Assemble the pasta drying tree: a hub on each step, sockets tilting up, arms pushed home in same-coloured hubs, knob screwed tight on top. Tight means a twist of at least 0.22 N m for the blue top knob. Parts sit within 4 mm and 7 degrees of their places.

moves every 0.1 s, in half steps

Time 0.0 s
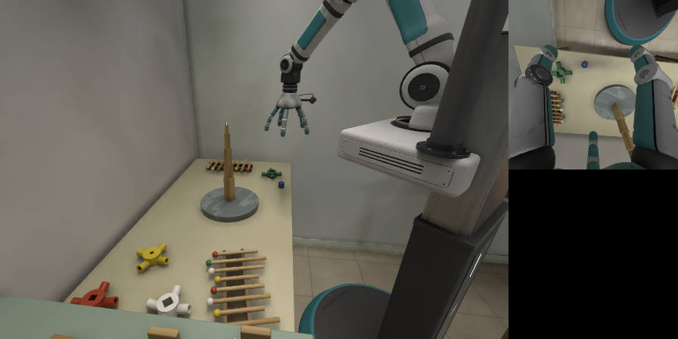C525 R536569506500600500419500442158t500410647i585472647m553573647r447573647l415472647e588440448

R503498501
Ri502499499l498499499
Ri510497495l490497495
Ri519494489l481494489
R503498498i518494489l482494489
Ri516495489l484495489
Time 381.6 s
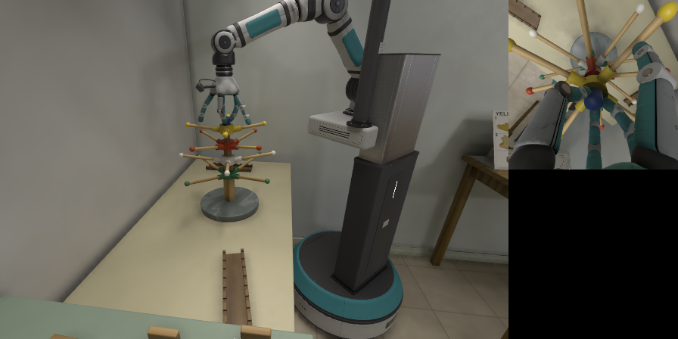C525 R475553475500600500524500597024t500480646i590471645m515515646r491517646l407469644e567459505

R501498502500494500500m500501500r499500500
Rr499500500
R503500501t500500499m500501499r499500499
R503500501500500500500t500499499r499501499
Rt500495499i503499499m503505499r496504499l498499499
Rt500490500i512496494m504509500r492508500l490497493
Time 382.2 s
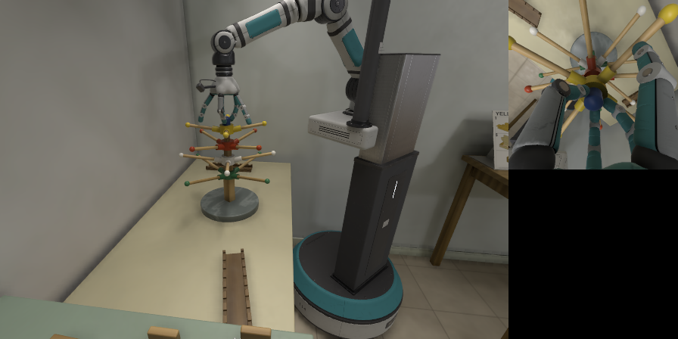C525 R475553475501600500521500598029t500477646i590471645m516517646r490519646l407469644e567459505

Rt500490501i513496492m504510501l490497493
Rt500495501i515495489m502506501r494504501l490497493
Ri512496490l489497491
R503492501i510497492l490497492
R503482501
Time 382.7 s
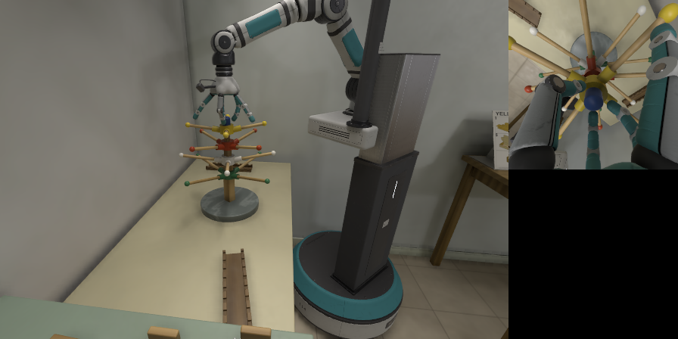C525 R475553475501600500521499598047t500468647i609464632m519525646r481526646l391465633e567459505

R504468502i503499497
R505452504
R508446514i501500499
R514450527
R526460545501502497500
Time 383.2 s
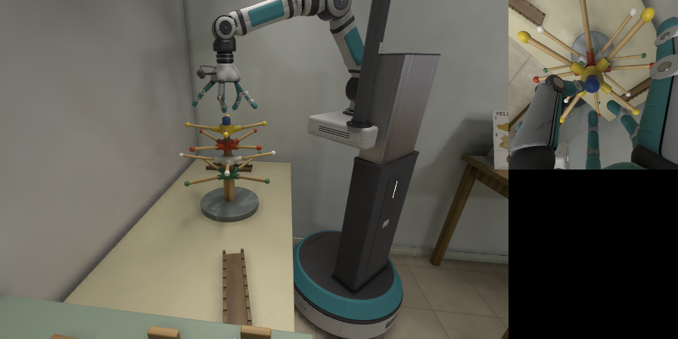C525 R476543477500600500521500598047t500468647i612464629m519525646r481526646l387464629e571456507

R533470562501506497500
R541480581502514499500
R549488599500522500500
R555496612498528501500
R558502617498532501500
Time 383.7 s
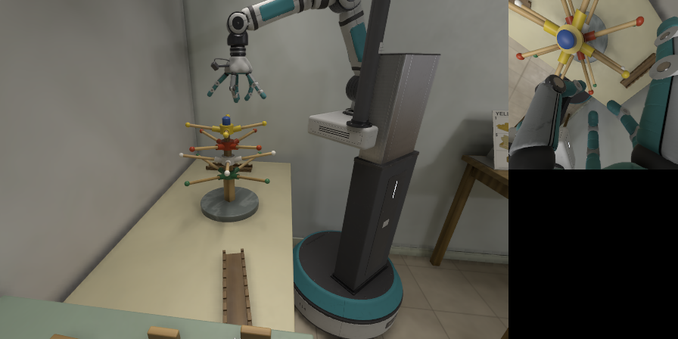C525 R487537500501600500536500593047t500468647i613464629m519525646r481526646l387464629e585448516

R554504615499532503500
R550502608501526502500
R541500592502520499500
R532500574502514499500
R521498553502508499500
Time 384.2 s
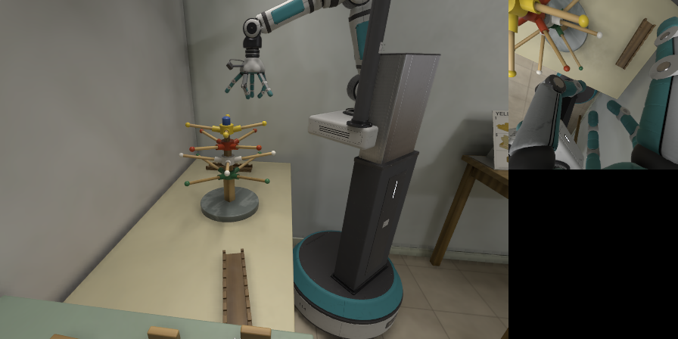C525 R499538527500600499556501583047t500468647i613464629m519525646r481526646l387464629e596444522

R516498533502504499500
R511498517502502499500
hold
hold
hold
hold
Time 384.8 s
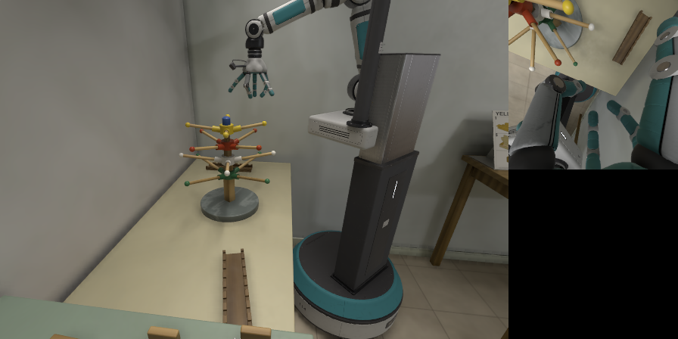C525 R501538532500600500558500582047t500468647i612464629m519525646r481526646l387464629e597444523

hold
hold
R502498499
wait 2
R501498502
R498502504498502501500t500504500m497497500r502497500
R490508506493504504500t500508500m495495500r504494500
R479516508489506509500t500510500m494492500r506492500
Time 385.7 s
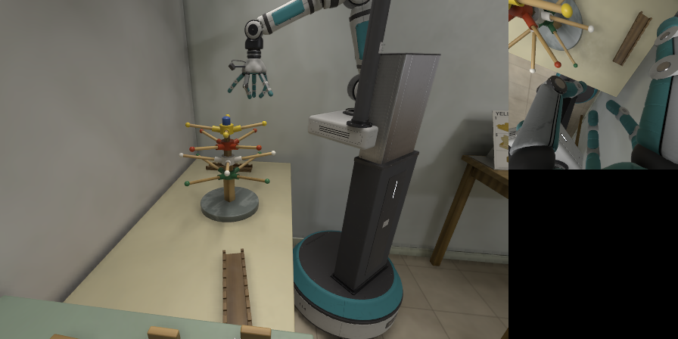C525 R499539532499600498559502581042t500471647i612464629m517524647r483524647l387464629e596444523

R471524511484510512500t500506500m497496500r503496500
R470532509479514515500t500509496i499500501m495493497r505493497l501500501
R474536504477520519500t500501500i500499500m499499500r501499500l500500499
R482542497475528520500t500503500m498497500r502497500
R486548492471534522500t500506497i499500502m496495497r504495497l501500500
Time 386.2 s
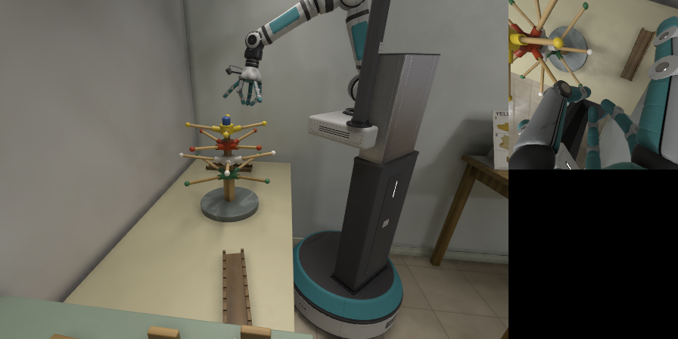C525 R491548533483597480569526568026t500480646i613463629m513517646r487517646l389464631e593445526

R486552485473534521500t500521488i496502504m489484490r511485490l501500501
R486554481477532519500t500500501i500501500m500499501r501500501l496499497
R484554474481528514500t500501500i500501500m499498500r501499500l496499497
R481554474484526512500t500505497i500500499m495494496r505494496l500500499
R477560467486526508500t500496502i504498496m501503501r498502501l498499497
